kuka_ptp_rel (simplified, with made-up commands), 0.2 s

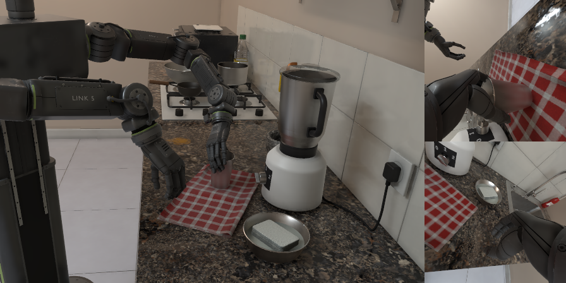R joints 92 21 -100 95 65 -67 66, 543 10 142, -14 -4 -99, 95 27 -14, 26, tips 13 20 104, 17 59 105, 3 59 105, -11 58 102, -23 61 92. L joints 64 78 -86 105 111 -32 -87, 490 307 74, 47 4 -88, -9 100 0, 65, tips 12 -2 106, 17 -85 105, 3 -75 107, -10 -79 102, -23 -80 90. Torso joints 825. Camera 1042 -517 569, -54 74 -40, 80 60 5

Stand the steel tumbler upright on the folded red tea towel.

R: GRIP(26.3)
L: GRIP(61.8)
L: SET_thumb({thumb_x -0.1, thumb_y 12.1, thumb_z -1.0})
L: SET_index({index_x 0.2, index_y -7.3, index_z -2.2})
L: SET_middle({middle_x -0.1, middle_y -5.0, middle_z 0.0})
